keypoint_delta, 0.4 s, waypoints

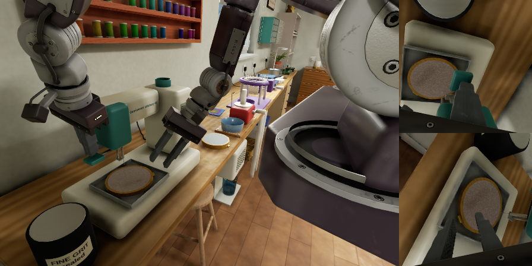R -98 319 500, -55 82 -17, -78 -58 -24, 34. L -250 254 436, -10 94 34, -89 -24 39, 0. Camera 444, 2 42 91, 100 -4 0

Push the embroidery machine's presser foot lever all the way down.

R546458514524518506477484492 L501531500499499500499500500
